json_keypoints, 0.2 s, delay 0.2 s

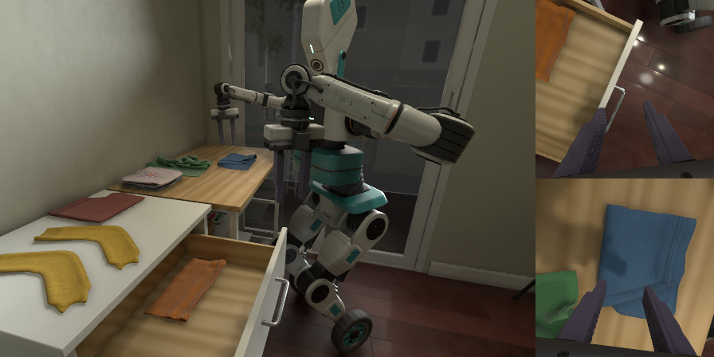R 320 -443 871, -7 6 -100, -78 62 10, 50. L 394 340 911, 0 0 -100, -100 9 0, 50. Base. Camera 690 846 1163, -40 -85 -34, -91 41 3
{"right": {"points": [328.9, -450.2, 990.3, 347.2, -464.0, 867.4, 292.8, -421.1, 874.3]}, "left": {"points": [394.7, 340.5, 1031.2, 359.7, 343.3, 911.3, 429.2, 337.1, 911.2]}, "base": [0.0, 0.0, 0.000]}

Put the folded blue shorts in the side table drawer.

{"right": {"points": [329.7, -477.8, 961.1, 343.7, -489.4, 837.4, 289.7, -446.6, 846.9]}, "left": {"points": [394.5, 340.3, 1031.2, 359.7, 343.4, 911.2, 429.2, 337.0, 911.2]}, "base": [0.1, 0.1, 0.000]}
